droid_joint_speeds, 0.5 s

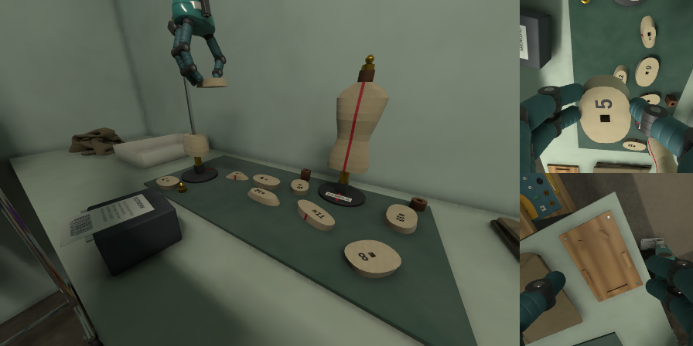R joints 109 105 -83 114 -69 95 38, 364 -398 1091, 0 0 -100, -100 8 0, 72, tips 0 -46 146, 12 44 146, -12 44 146. L joints 75 116 -58 99 -58 91 24, 346 492 1095, 3 -18 -98, 95 30 -3, 40, tips 0 28 145, 12 -27 146, -12 -30 147. Torso joints 471. Base. Head 52 24. Camera 165 72 1056, 57 72 -40, 78 -62 0

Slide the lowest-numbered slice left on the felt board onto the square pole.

[0.00, 0.00, 0.00, 0.00, 0.00, 0.00, 0.00, 0.42, 0.000, 0.000, 0.000, 0.000, 0.000, 0.000, 0.000, 0.000, 0.000, 0.02, -0.20, 0.15, -1.03, -0.28, 0.54, -0.75, 0.80, 0.000, 0.000, 0.000, 0.000, 0.000, 0.000, 0.000, 0.000, 0.000, 0.000, 0.000, 0.000, 0.000, 0.00, 0.00]
